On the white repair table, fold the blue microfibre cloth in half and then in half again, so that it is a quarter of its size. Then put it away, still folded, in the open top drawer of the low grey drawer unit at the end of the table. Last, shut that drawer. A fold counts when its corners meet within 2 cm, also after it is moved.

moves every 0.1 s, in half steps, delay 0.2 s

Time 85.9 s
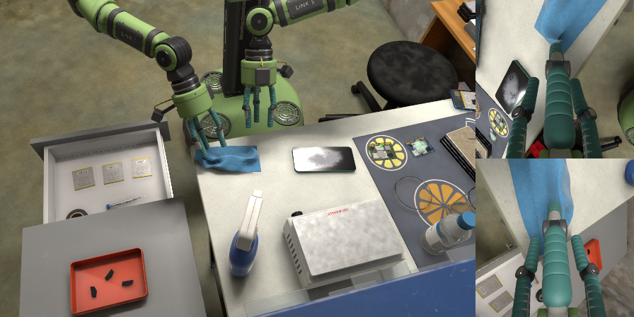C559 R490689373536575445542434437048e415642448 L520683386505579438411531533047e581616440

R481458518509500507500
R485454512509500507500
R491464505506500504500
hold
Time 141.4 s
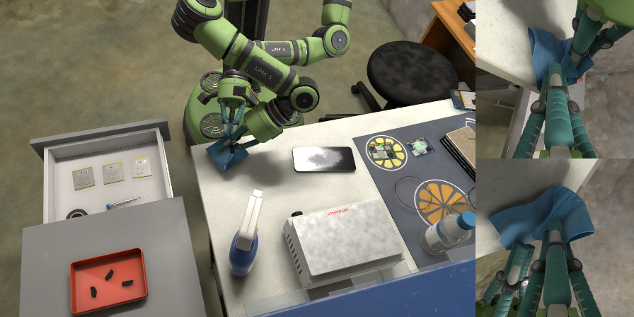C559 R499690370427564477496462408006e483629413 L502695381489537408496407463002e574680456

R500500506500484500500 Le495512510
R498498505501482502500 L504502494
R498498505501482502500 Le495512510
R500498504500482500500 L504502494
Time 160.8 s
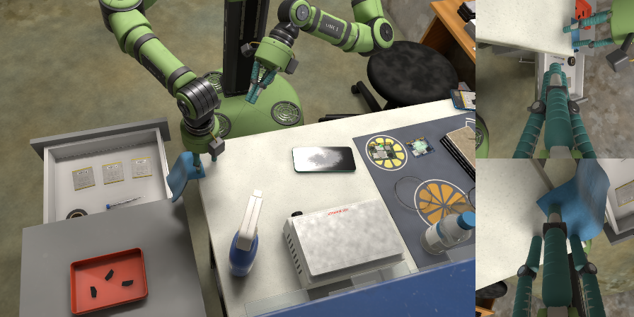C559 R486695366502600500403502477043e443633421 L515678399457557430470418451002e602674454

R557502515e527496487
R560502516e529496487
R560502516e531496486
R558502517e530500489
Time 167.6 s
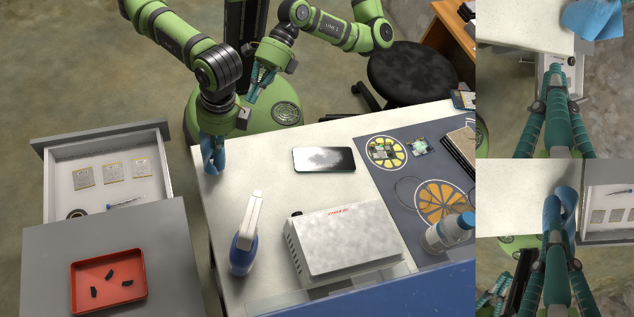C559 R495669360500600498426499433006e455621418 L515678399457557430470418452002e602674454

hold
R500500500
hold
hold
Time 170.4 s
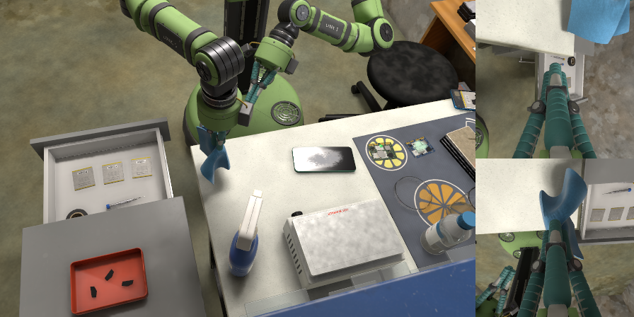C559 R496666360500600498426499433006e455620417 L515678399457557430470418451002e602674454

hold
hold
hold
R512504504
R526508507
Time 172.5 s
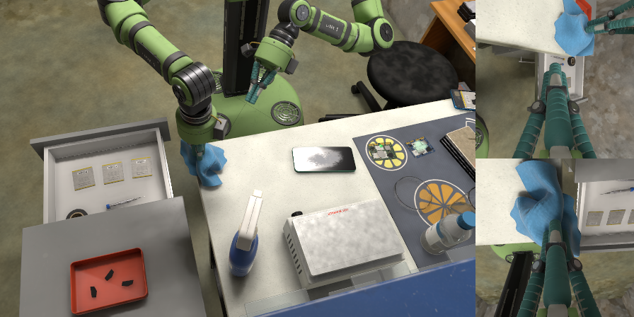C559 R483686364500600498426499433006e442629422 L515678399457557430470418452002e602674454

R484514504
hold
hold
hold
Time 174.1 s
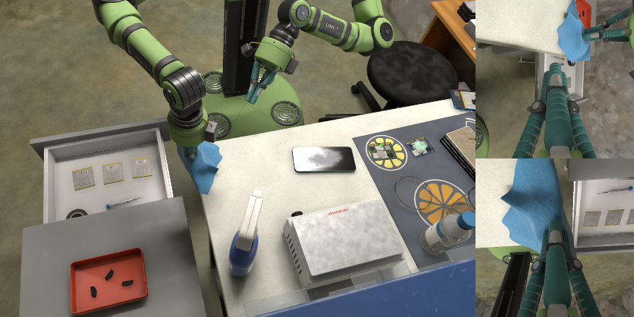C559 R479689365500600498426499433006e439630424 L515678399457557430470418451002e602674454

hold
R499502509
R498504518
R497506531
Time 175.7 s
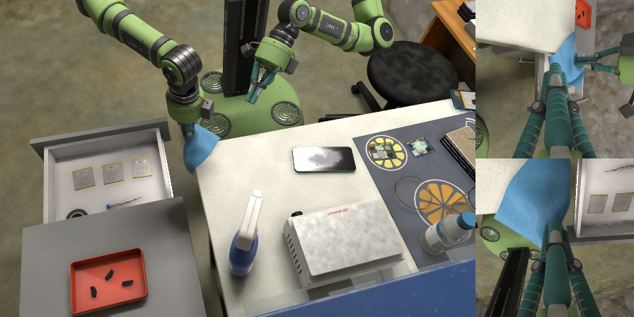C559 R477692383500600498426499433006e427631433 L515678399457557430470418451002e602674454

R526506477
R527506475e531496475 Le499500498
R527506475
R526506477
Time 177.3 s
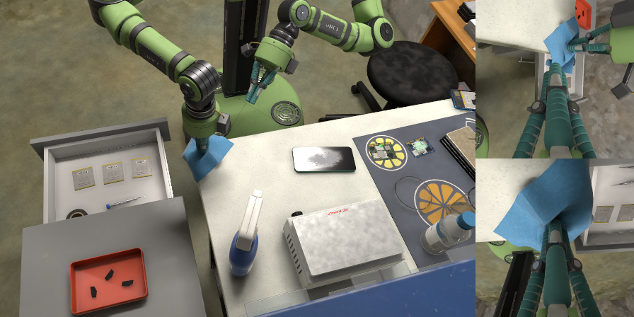C559 R486694375500600498426499433006e436632425 L515678399457557430470418451002e602674454

hold
hold
hold
hold
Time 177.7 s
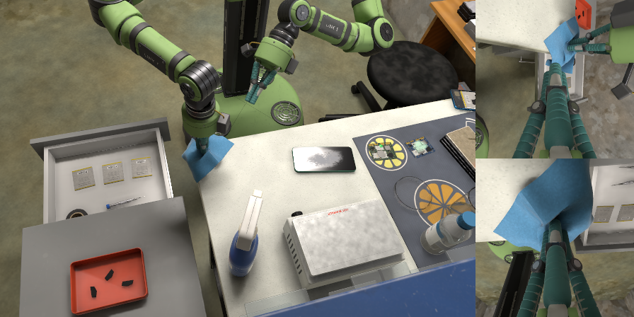C559 R486694375500600498426499433006e436632425 L515678399457557430470418451002e602674454

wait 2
R502504499
R502508499500500500505
R503508497
R502504495500500500517
R504500494
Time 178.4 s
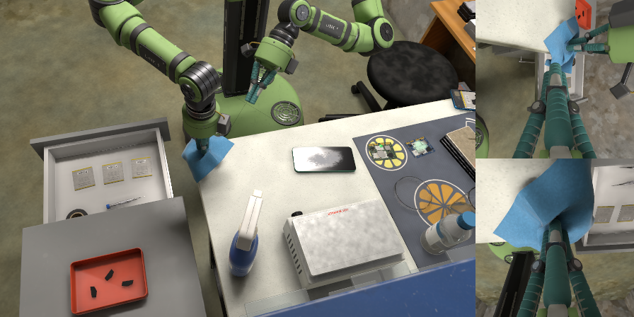C559 R486695375501600498426499433006e436632425 L515678399457557430470418451002e602674454

R503500492500500500513
R503502492
R503502492500500500512
R504502494
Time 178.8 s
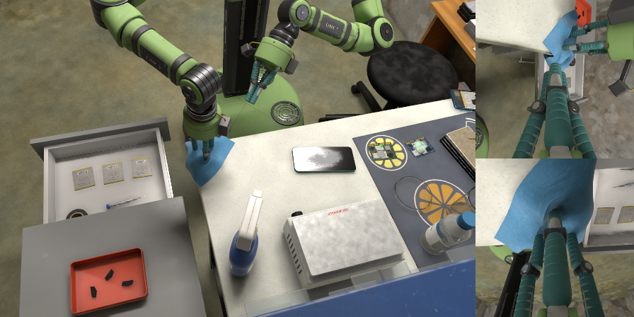C559 R487695373501600498426499433034e437632425 L515678399457557430470418451002e602674454

R504502494
hold
R501502497
hold
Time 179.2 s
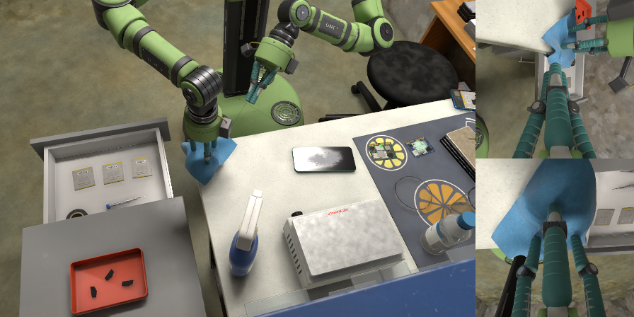C559 R487695372501600498426499433045e439632424 L515678399457557430470418451002e602674454

hold
hold
hold
hold
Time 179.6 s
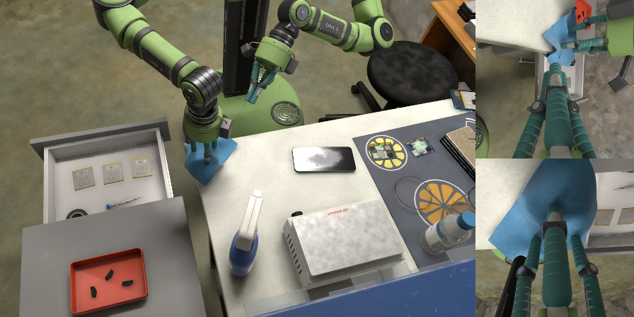C559 R487696372501600498426499433045e439632424 L515678399457557430470418452002e602674454

hold
hold
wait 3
R509502495501494502500 L507500497508506493510
R520502490503484501500 L515500494514510486508
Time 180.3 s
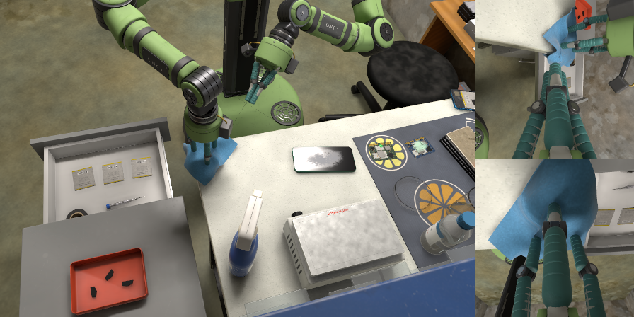C559 R487696372501600498426499433045e439632424 L515678399457557430470418452002e602674454

R530502484503474501500 L524498491519514478500
R536502482502468499500 L529500491523518476505
R538502481500466500500 L529496491526518473500
R537502484500466500500 L529496491526520473508
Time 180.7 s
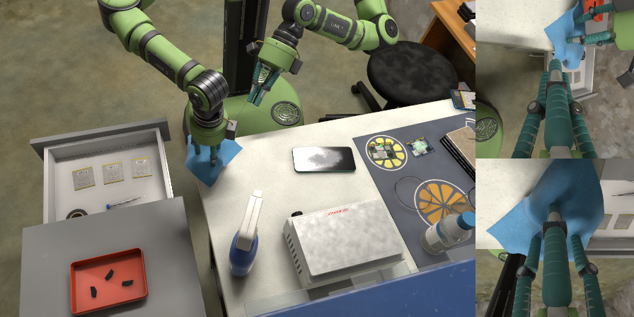C559 R491696370500600500434500425045e442633422 L518678398459567438459426447010e603669452

R533502485501464502500 L527496492526520473500
R528502489501462502500 L529498493524518474505
R524502491500462500500 L529498493524518474500
R523502493498462501500e519494493 L531496492526518473505
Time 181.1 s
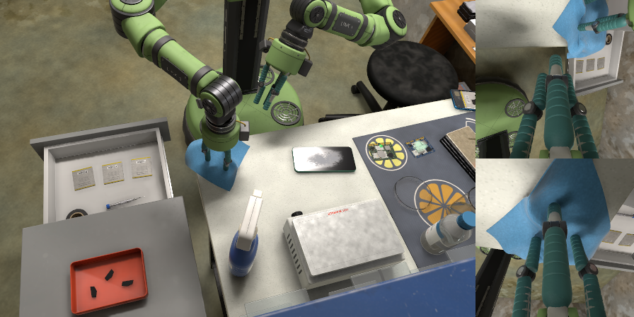C559 R497696367500600500452500412045e449633419 L523677397465582455441443443024e603660447

R525502493497460499500 L529496491526518473500e479448478
R526502494500460500500 L529496493526518473505e475448480
R526502494500460500500 L531496492524518474500
R526502494500462500500 L531496492524520474505
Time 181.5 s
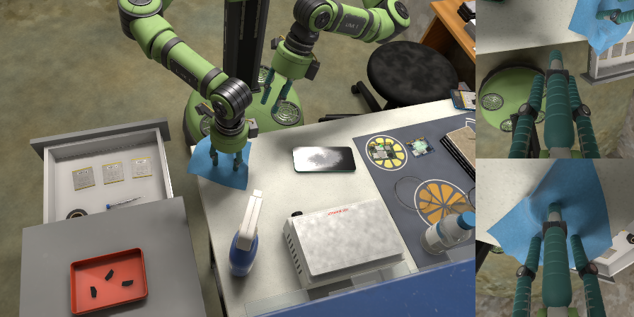C559 R502696366500600500476500403045e453633417 L529677396476593472426464443034e600651443

R523502493500464500500 L531496492524520474500
R519502495500468500500 L529496491524518474503e463448486
R512502498500480500500 L527494492523516476500e466444489
L525494493519514478500e467446491
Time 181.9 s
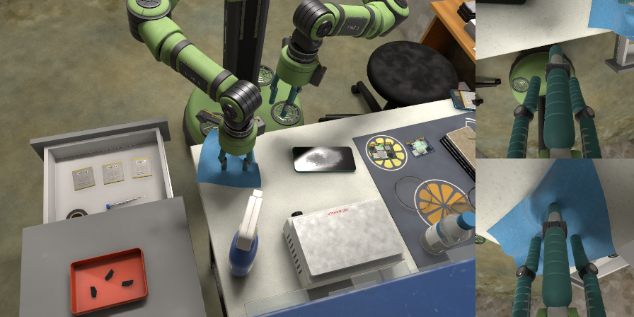C559 R506696365500600500500500400045e458633416 L535676394490599489415486449045e594643440

R502502499 Le479468495
L507498497506504493500
L502500499
L502500499500500500500
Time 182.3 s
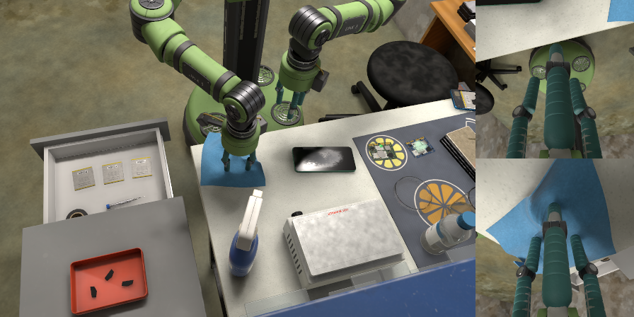C559 R507696365500600500506500400045e459633415 L538675393501600500411501455045e589634438

hold
hold
R500488500
R498476501
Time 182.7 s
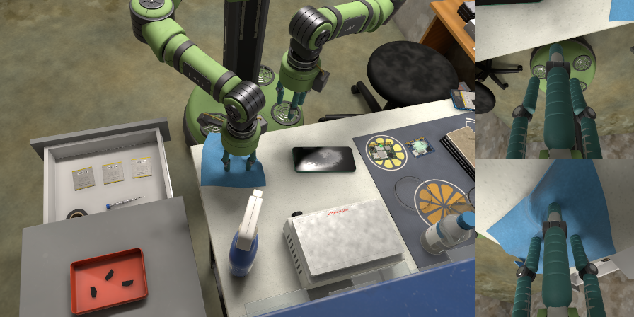C559 R507696365500600500506500400045e460633415 L539675393501600501410501455046e588634438

R493456498
R485446499499506498500
R461440500500518500500
R436440501500532500500
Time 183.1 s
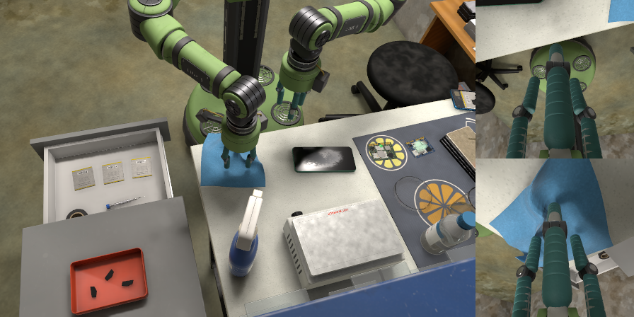C559 R507691365500600500506500400045e459632415 L539675393501600501411501455046e588634438

R419442501500538500500
R419444501500538500500e445474523 L498500501
R436458501500530500500e461474517
R458472501501520502500e475480514
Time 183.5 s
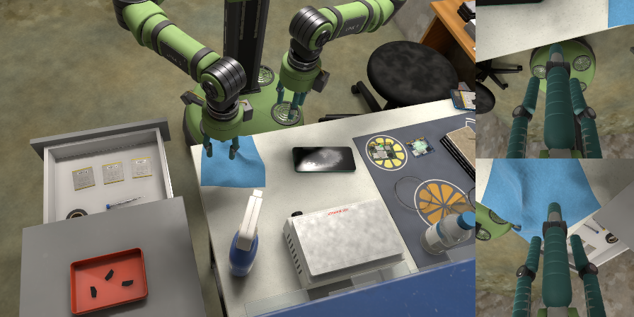C559 R495680365500600500487500401045e451627418 L539675393501600501411501455045e588634438

R478486500e489490506
R494494500500504500500e496498501
hold
hold
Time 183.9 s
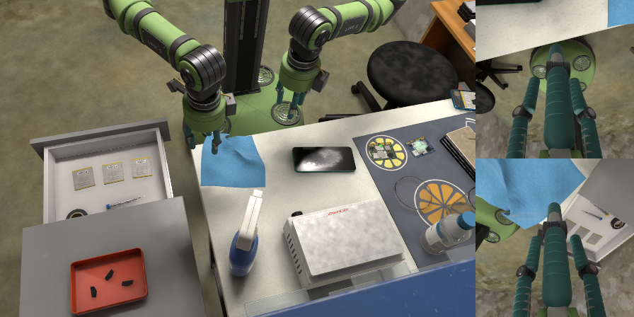C559 R488675365500600500475500403045e446623421 L539675393501600501411501455045e588634438

R500500500
R500502500 L499502498500500500496
R504510500500496500500 L492506495498498505500
R513524499500494500500 L479514489493494511486
R525548499500488500500 L461524481488490519500
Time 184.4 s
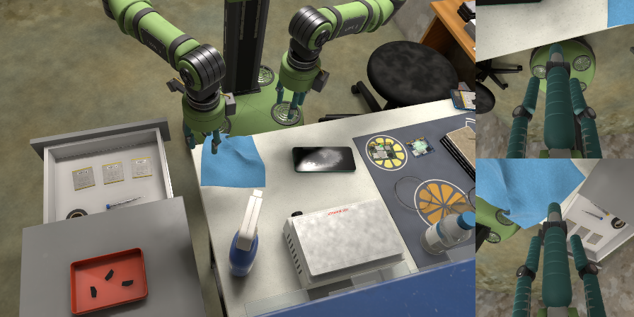C559 R488675365500600500475500403045e446623421 L538675393501600500411501455046e588634438

R535566497500484500500 L447534473482488526488
R537572497500482500500 L439538468479486529500
R531564497500484500500 L436538467478486532489
R521550498500490500500 L434538467478484532500
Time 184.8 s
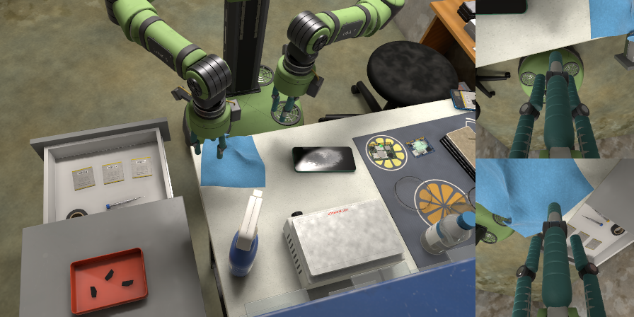C559 R492682365500600500481500402045e448627419 L532679390491599494413489451021e588638438

R509540501 L435538469479484534490e503546507
R503532501 L442536471480486531500e504544509
R500526500 L452536475482488526500e504540509
R502516499 L468534484489492517500
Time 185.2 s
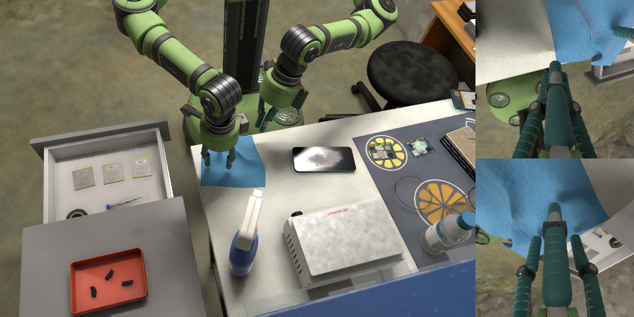C559 R496691365500600500488500401045e451632418 L522685385475595481421469446007e588646440

R500508500 L482534492
L492530497
L495526498
L497518499
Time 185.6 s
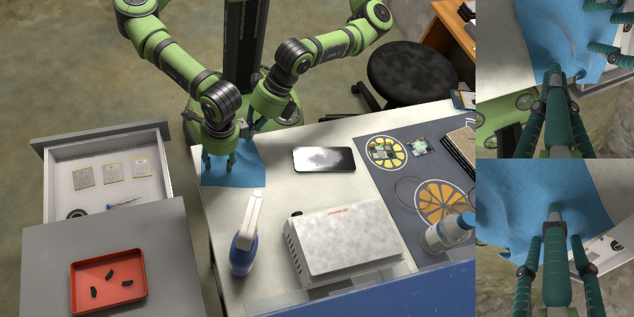C559 R496696365500600500489500401045e451633418 L514692381464588471431453445002e588652441

L500508500
L507506502
L515506505
L522506507
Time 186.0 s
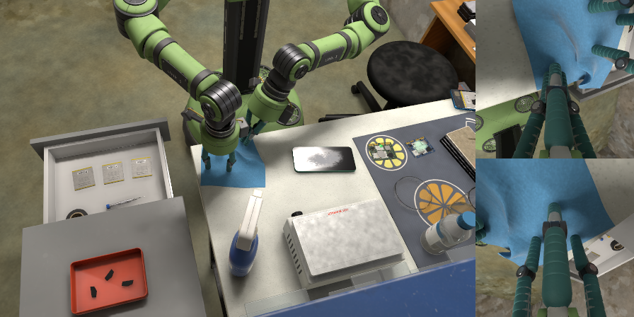C559 R496696365500600500489500401045e451633418 L513695381463588470431453445002e588654441

L529506508
L529506508
L529506508
L526506507
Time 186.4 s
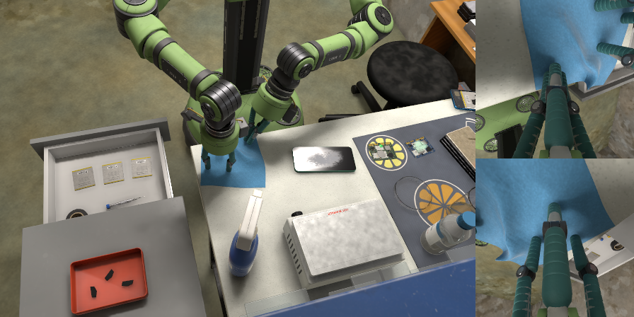C559 R496696365500600500489500401045e451633418 L515695382463588470431452445002e591655442

L524504506
L519494506
L513480506501500497510
L514464508502502495506
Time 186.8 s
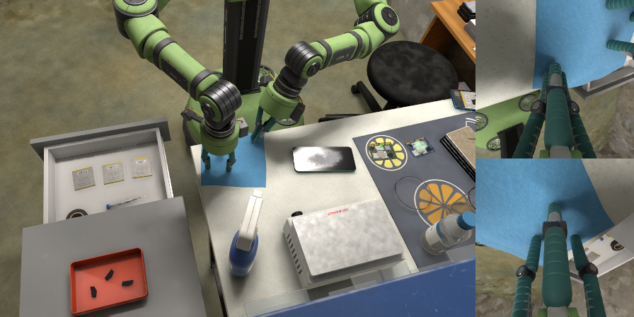C559 R496696365500600500489500401045e451633418 L520695383463588470431452445002e595656443

L518452513507506489513
L531454518514510480500
L538456522519514471521
L542460525522516468500
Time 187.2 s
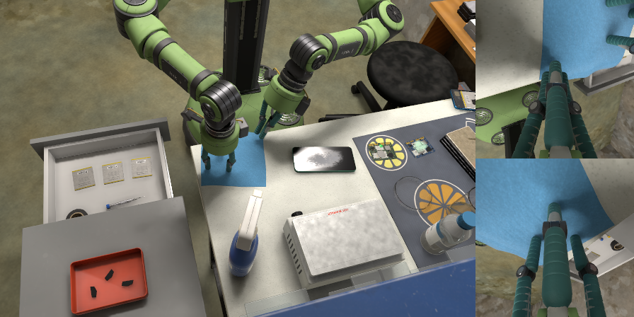C559 R496696365500600500488500401045e451633418 L523690384465590472429455445007e597653442

L543460524521516466512
L544462526523516465500
L543462524521516466507
L538466522519514471500e473450491
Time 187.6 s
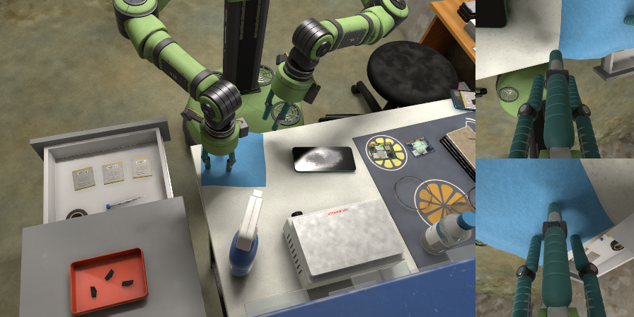C559 R496696365500600500488500401045e451633418 L530682389481597486418476448039e594643440

L530474516515510477500e483454496
L519484510510506486500
hold
hold
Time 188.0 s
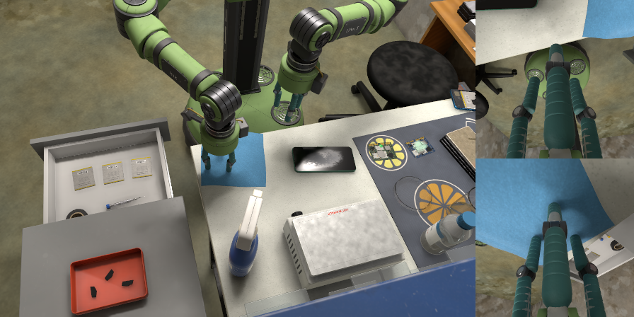C559 R496696365500600500489500401045e451633418 L537676392497600498411496454045e589634438

L500502500
hold
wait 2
R506502500500492500500
R515502499500484500500
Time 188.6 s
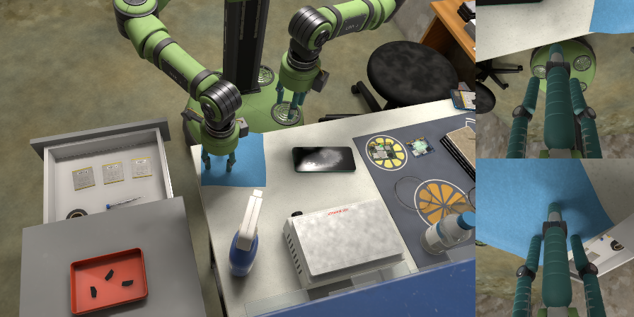C559 R496696365500600500488500401045e451633418 L539675393502600500410502455045e589632438

R522500500500476500500
R523500500500474500500
R522502500500474500500
R522502500500474500500
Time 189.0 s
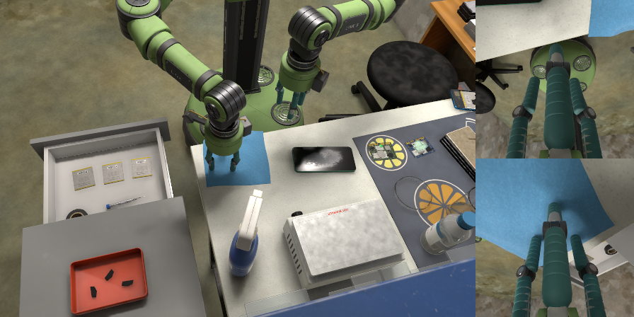C559 R499696365500600500499500400045e452633417 L539675393502600500410502455045e589632438

R522500500500472500500
R523500500500472500500
R523502500500474500500e519494493
R523502500500474500500
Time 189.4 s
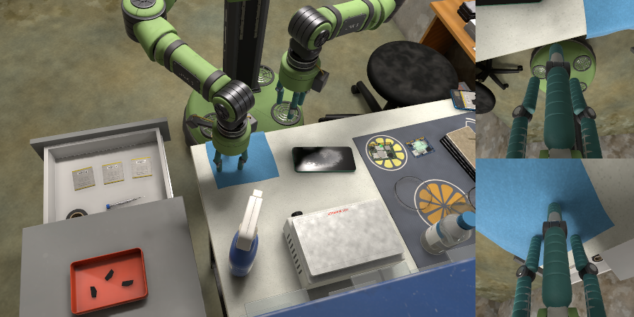C559 R503696365500600500516500401045e455634416 L539675393502600500410502455045e589632438

R519500499500476500500
R519498499502478499500
R513488499500486500500
R504476500500494500500
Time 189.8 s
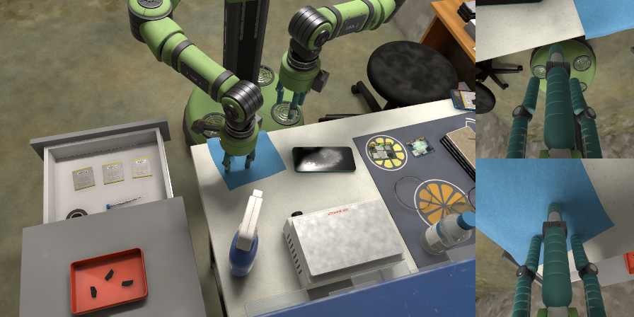C559 R507696365500600500532500405045e459633415 L539675393502600500410502455045e589632438

R490464502500506500500 L497506497
R477460500500516500500 L492514490
R463464499498528501500 L485528482
R452474499498538501500 L480536476
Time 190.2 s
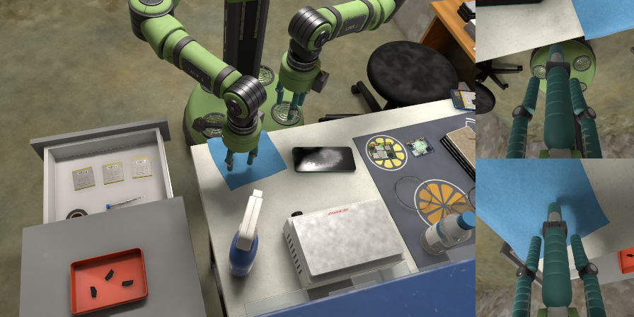C559 R507691365500600500534500406045e459631415 L538675393502600500411502455045e588632438

R444478500498542501500 L481534477
R442482501500542500500 L485526484
R451484501501536502500 L492514490
R461488500501530502500
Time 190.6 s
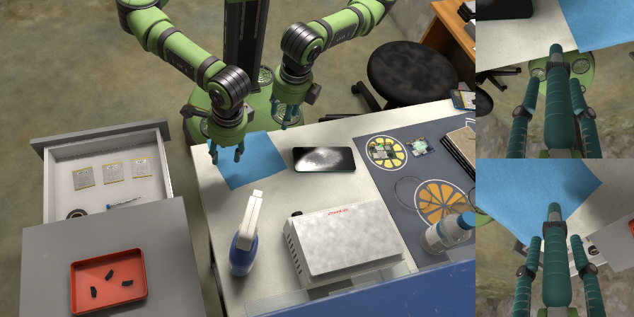C559 R498686365499600499511499401045e453629417 L535681389502600501411502455046e583634438

R478492500501518502500
hold
R498498501500502500500
hold
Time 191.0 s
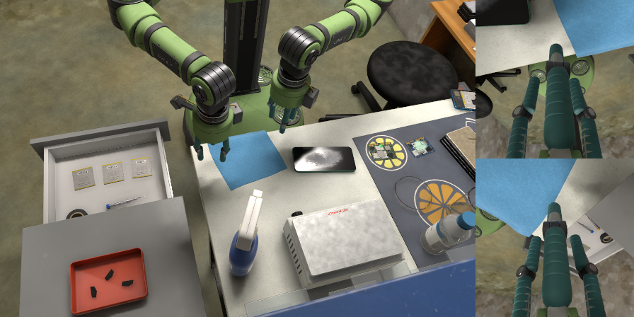C559 R492684365498600500495499400045e448628419 L534683388502600500410502455045e581635438

R500500500
R500502500
R501512497 L499508496
R503522497500502500500e504500499 L496516489500502500500
R504538494500506500500 L490530480500504500500
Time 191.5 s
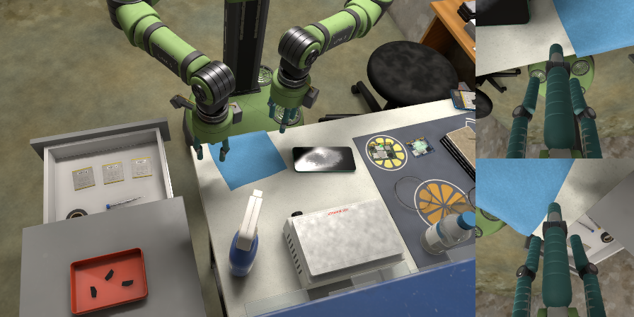C559 R492684365499600499494499400045e448628419 L534683388502600500411502455045e581635438

R503546492500508500500 L487540473500504500500
R502546495 L489544472500504500500
R501536497 L490542474500504500500
R502526499 L493534481500504500500
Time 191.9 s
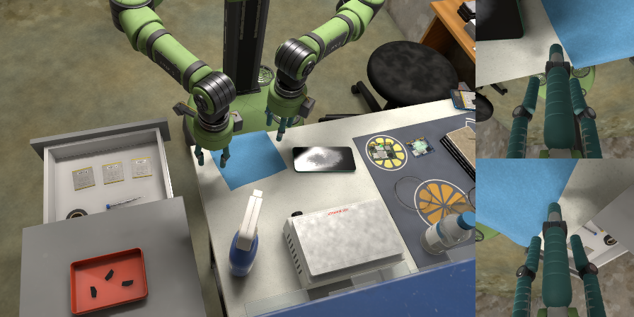C559 R492691364498600500491499400045e449630419 L533688384502600501410502457045e577636438

R500520500 L496528489
R500512500 L498522494
L499518498
hold
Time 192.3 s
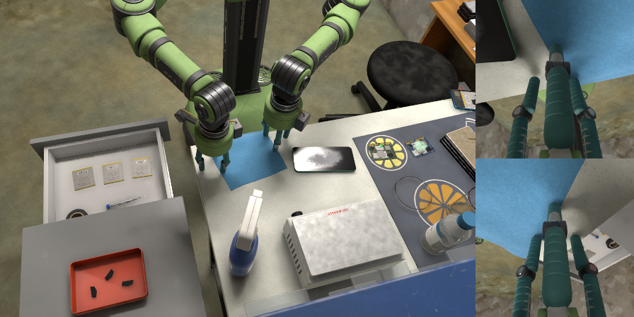C559 R492696364498600500490499400045e450632418 L532694381502600501409502459045e569638439

R500502500500500500490 L500506500500500500489
R503502501 L497504499
R505502502500500500490 L495504498500500500481
R505502502500500500490 L494504496
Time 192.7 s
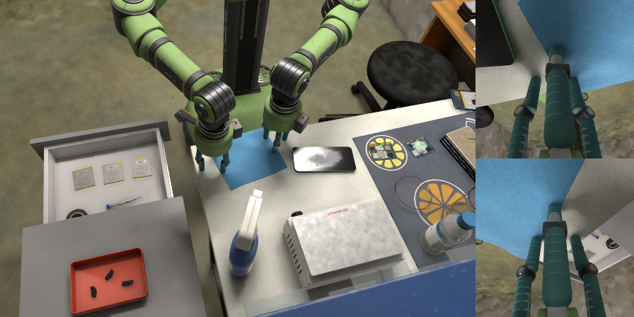C559 R492696364499600499490499400040e450632418 L531696381501600501409501459035e569639439

R507502502500500500490 L494504496499500498487
R507504502501500502490 L494504496
R507504502501500502490 L494504496500500500487
R505504502500500500492 L494504496
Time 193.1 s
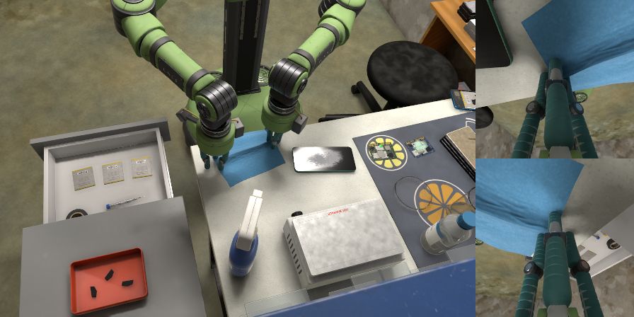C559 R493696364499600499490499400022e450633418 L530696381502600500409502459012e567639440

R505504502500500500493 L494504496
R504504500500500500495
L495504498
hold
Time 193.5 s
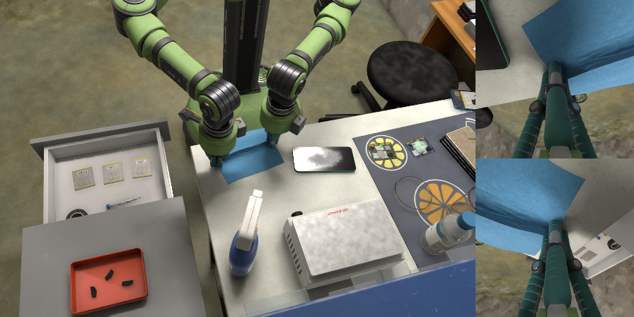C559 R495696365498600499490499400006e450633418 L529696380501600500409501459005e564638440

hold
hold
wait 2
R497478516500504500500 L498480511500502500500
R494456534500506500500 L497456525500506500500
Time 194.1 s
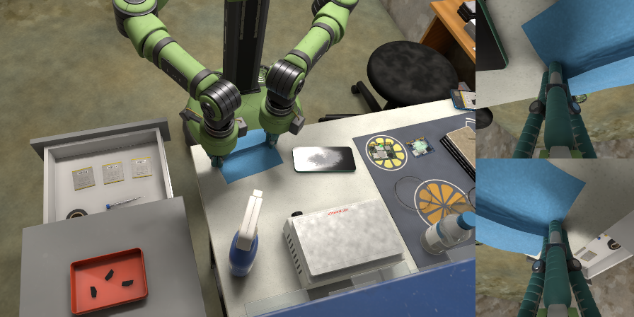C559 R495696365498600499490499400004e451633418 L529696380501600500409501459005e563638441

R491442548500508500500 L497442537500508500500
R489446556500510500500 L494446547500508500500e557484491
R487466561502510499500 L489466551500508500500e547490493
R484484566502510499500 L487484556502510499500
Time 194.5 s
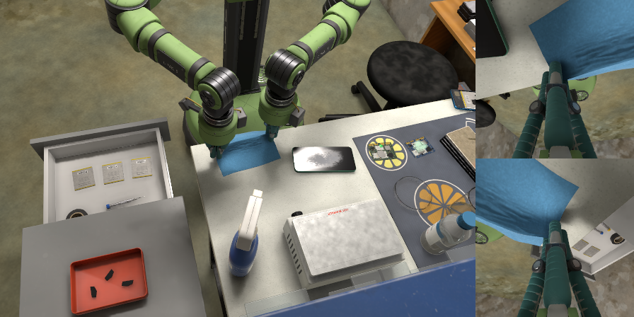C559 R494690370498600499487499401004e446630420 L529690384502600500408501462005e570637439

R479498581502508499500e443494535 L484498566502510499500
R477502590500508500500e440492540 L482502577502510499500
R476506588502508499500e448498537 L482506577500508500500
R480512576503510501500 L483512567501508502500
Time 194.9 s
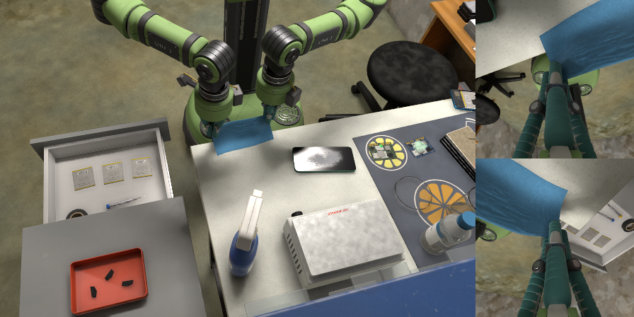C559 R491686382498600499481499402004e437628425 L526686394502600500405502468005e579637438

R487520545 L491520538
R496530517 L497532514
R503538492 L502538495502500499500
R509538477500496500500 L504538483502498499500
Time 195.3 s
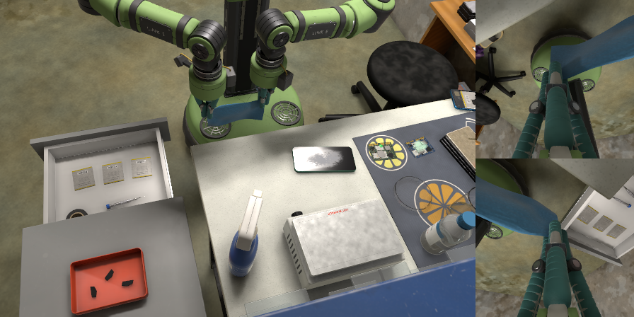C559 R488687396498600499476499403004e428628431 L524688406501600499404501472005e584640438

R512528465499490498500 L507528474500492500500
R516514451499486498500 L512514463500486500500
R523504431500482500500 L516504451498480501500
R530502416500480500500 L516502440498480501500
